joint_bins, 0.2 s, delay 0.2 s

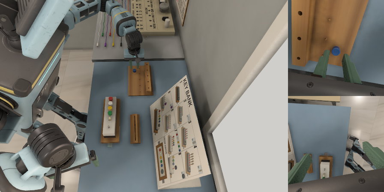R joints 138 68 -86 119 -70 107 -66, 394 -331 304, 0 -1 -100, -87 -50 0, 110. L joints 106 69 -94 117 81 -80 -27, 423 342 56, 0 0 -100, -97 -23 0, 28. Torso joints 418. Base. Camera 609 -436 920, -9 55 -83, 98 19 2

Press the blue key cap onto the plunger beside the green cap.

128 128 128 128 128 128 128 255 122 127 126 125 123 134 128 66 128 128 128 128
